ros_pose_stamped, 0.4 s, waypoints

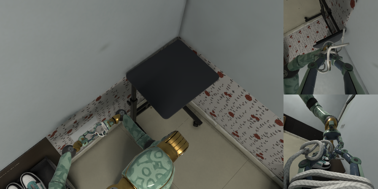R 400 19 898, 3 99 14, 86 -10 50, 14, tips 0 -13 96, 0 12 96. L 410 32 891, 13 -90 -41, 87 -10 49, 0, tips 0 0 97, 0 -5 99. Camera -98 225 2291, 32 -34 -88, -68 -73 4
right_pose: {position: {x: 0.3996, y: 0.0194, z: 0.8979}, orientation: {x: -0.336, y: -0.563, z: -0.660, w: 0.368}}
right_gripper: {position: 0.0140}
right_thumb: {thumb_x: 0.0000, thumb_y: -0.0132, thumb_z: 0.0961}
right_index: {index_x: 0.0000, index_y: 0.0117, index_z: 0.0959}
left_pose: {position: {x: 0.4103, y: 0.0318, z: 0.8906}, orientation: {x: 0.707, y: 0.455, z: -0.225, w: 0.492}}
left_gripper: {position: 0.0000}
left_thumb: {thumb_x: 0.0000, thumb_y: -0.0001, thumb_z: 0.0968}
left_index: {index_x: 0.0000, index_y: -0.0054, index_z: 0.0990}

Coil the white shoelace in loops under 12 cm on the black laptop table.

right_pose: {position: {x: 0.3997, y: 0.0190, z: 0.8979}, orientation: {x: -0.336, y: -0.563, z: -0.660, w: 0.368}}
right_gripper: {position: 0.0122}
right_thumb: {thumb_x: 0.0000, thumb_y: -0.0131, thumb_z: 0.0953}
right_index: {index_x: 0.0000, index_y: 0.0108, index_z: 0.0956}
left_pose: {position: {x: 0.4164, y: 0.0206, z: 0.8786}, orientation: {x: 0.714, y: 0.471, z: -0.201, w: 0.478}}
left_thumb: {thumb_x: 0.0000, thumb_y: -0.0067, thumb_z: 0.0934}
left_index: {index_x: 0.0000, index_y: 0.0085, index_z: 0.0921}
